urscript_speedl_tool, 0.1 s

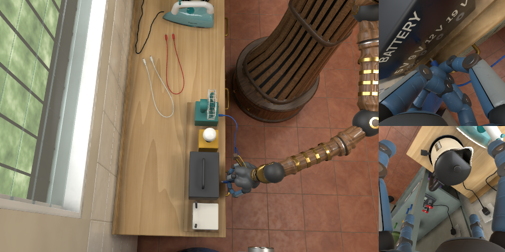R 84 1215 1317, -4 100 -3, -99 -4 13, 195, tips 0 -110 179, 109 0 179, 0 109 179, -109 0 179. L 190 1518 227, -54 84 2, 2 -1 100, 5, tips 0 4 165, -26 0 111, -2 -20 164, 16 0 142. Base. Camera 1560, 1 95 31, 100 -1 0

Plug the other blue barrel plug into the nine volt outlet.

speedl(in_tool([0.000, 0.000, 0.000, 0.00, 0.00, 0.00]), a=5) # right
rq_move(0) # right
set_thumb([0.000, 0.000, 0.000]) # right
set_index([0.000, 0.000, 0.000]) # right
set_middle([0.000, 0.000, 0.000]) # right
set_ring([0.000, 0.000, 0.000]) # right
speedl(in_tool([0.018, 0.000, 0.015, 0.00, 0.00, 0.00]), a=5) # left
rq_move(255) # left
set_thumb([0.000, 0.000, 0.000]) # left
set_index([0.000, 0.000, 0.000]) # left
set_middle([0.000, 0.000, 0.000]) # left
set_ring([0.000, 0.000, 0.000]) # left
set_base([0.000, 0.000, 0.00])
